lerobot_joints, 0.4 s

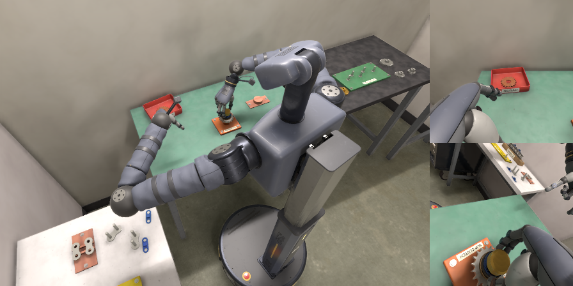R joints 89 39 -103 94 122 -57 -65, 480 -87 96, -1 -1 -100, -28 96 -1, 44, tips 15 17 125, 23 76 126, 6 76 126, -10 40 66, -21 39 59. L joints 53 69 -56 127 54 -56 81, 508 195 181, 10 -52 -85, -98 -18 0, 96, tips 15 12 123, 24 -106 124, 6 -106 126, -10 -40 66, -21 -39 59. Torso joints 736. Base. Camera -281 502 1031, 52 -35 -78, -58 -81 -3
{"right_j1.pos": 89.1, "right_j2.pos": 38.7, "right_j3.pos": -103.5, "right_j4.pos": 94.0, "right_j5.pos": 122.2, "right_j6.pos": -56.7, "right_j7.pos": -64.7, "right_grip.pos": 46, "right_thumb_x.pos": 14.8, "right_thumb_y.pos": 17.0, "right_thumb_z.pos": 124.5, "right_index_x.pos": 23.4, "right_index_y.pos": 76.4, "right_index_z.pos": 125.5, "right_middle_x.pos": 6.2, "right_middle_y.pos": 76.2, "right_middle_z.pos": 125.5, "right_ring_x.pos": -9.7, "right_ring_y.pos": 40.1, "right_ring_z.pos": 65.5, "right_little_x.pos": -21.0, "right_little_y.pos": 38.7, "right_little_z.pos": 59.3, "left_j1.pos": 53.0, "left_j2.pos": 68.8, "left_j3.pos": -55.6, "left_j4.pos": 126.8, "left_j5.pos": 54.2, "left_j6.pos": -56.0, "left_j7.pos": 81.0, "left_grip.pos": 100, "left_thumb_x.pos": 15.0, "left_thumb_y.pos": 11.9, "left_thumb_z.pos": 123.1, "left_index_x.pos": 23.9, "left_index_y.pos": -106.0, "left_index_z.pos": 124.1, "left_middle_x.pos": 6.5, "left_middle_y.pos": -105.9, "left_middle_z.pos": 125.7, "left_ring_x.pos": -9.7, "left_ring_y.pos": -40.3, "left_ring_z.pos": 65.8, "left_little_x.pos": -21.4, "left_little_y.pos": -39.3, "left_little_z.pos": 59.5, "t1.pos": 736.1, "forward.pos": 0.0, "left.pos": 0.0, "turn_left.pos": 0.0}

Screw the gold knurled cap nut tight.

{"right_j1.pos": 87.3, "right_j2.pos": 24.3, "right_j3.pos": -100.7, "right_j4.pos": 76.6, "right_j5.pos": 125.8, "right_j6.pos": -87.6, "right_j7.pos": -106.3, "right_grip.pos": 46, "right_thumb_x.pos": 14.7, "right_thumb_y.pos": 17.3, "right_thumb_z.pos": 124.5, "right_index_x.pos": 23.4, "right_index_y.pos": 76.5, "right_index_z.pos": 125.5, "right_middle_x.pos": 6.2, "right_middle_y.pos": 76.1, "right_middle_z.pos": 125.5, "right_ring_x.pos": -9.8, "right_ring_y.pos": 40.5, "right_ring_z.pos": 65.8, "right_little_x.pos": -20.7, "right_little_y.pos": 38.7, "right_little_z.pos": 59.3, "left_j1.pos": 53.2, "left_j2.pos": 68.8, "left_j3.pos": -55.4, "left_j4.pos": 126.9, "left_j5.pos": 54.4, "left_j6.pos": -56.3, "left_j7.pos": 81.0, "left_grip.pos": 100, "left_thumb_x.pos": 15.0, "left_thumb_y.pos": 12.2, "left_thumb_z.pos": 123.6, "left_index_x.pos": 23.8, "left_index_y.pos": -106.3, "left_index_z.pos": 123.6, "left_middle_x.pos": 6.5, "left_middle_y.pos": -106.1, "left_middle_z.pos": 125.7, "left_ring_x.pos": -9.8, "left_ring_y.pos": -40.3, "left_ring_z.pos": 65.8, "left_little_x.pos": -20.8, "left_little_y.pos": -39.4, "left_little_z.pos": 59.1, "t1.pos": 734.4, "forward.pos": 0.0, "left.pos": 0.0, "turn_left.pos": 0.0}
